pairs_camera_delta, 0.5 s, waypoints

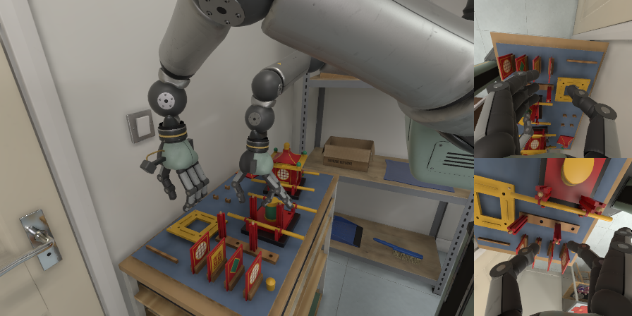R 46 119 696, -5 95 30, 97 12 -20, 45, tips 0 -32 145, 23 98 133, 0 31 147, -23 103 129. L -131 94 586, 4 92 38, -86 -16 48, 45, tips 0 32 145, 23 -30 147, 0 -30 147, -23 -30 147. Base. Camera 556, -5 -92 -39

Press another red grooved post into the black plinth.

R: position x=-2 y=+30 z=-18 rotation rx=-3.8 ry=+16.8 rz=+4.2 grip=+1 thumb thumb_x=+0 thumb_y=+0 thumb_z=+0 index index_x=+0 index_y=+4 index_z=-4 middle middle_x=+0 middle_y=-1 middle_z=+0 ring ring_x=+0 ring_y=+0 ring_z=+0 | L: position x=+0 y=+0 z=+0 grip=+1 thumb thumb_x=+0 thumb_y=-1 thumb_z=+0 index index_x=+0 index_y=+0 index_z=+0 middle middle_x=+0 middle_y=+0 middle_z=+0 ring ring_x=+0 ring_y=+0 ring_z=+0 | base forward=+0 left=+0 turn_left=+0.0
